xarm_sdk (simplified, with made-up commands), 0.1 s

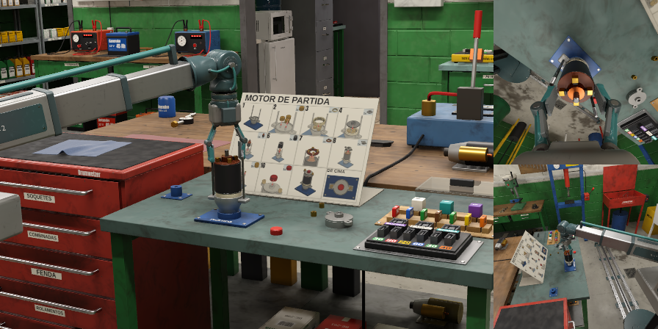R 404 669 1044, 0 0 -100, 71 71 0, 65. Base. Camera 1421 -1046 1480, -48 85 -22, 88 48 -3
arm.set_servo_cartesian([403.5, 669.0, 1044.2, 179.9, 0.1, 134.9])
arm.set_gripper_position(575)
base.move(0.0, 0.0, 0.0)

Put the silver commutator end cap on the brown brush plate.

arm.set_servo_cartesian([403.5, 669.0, 1062.2, 179.9, 0.1, 134.9])
base.move(-0.2, 0.0, 0.0)
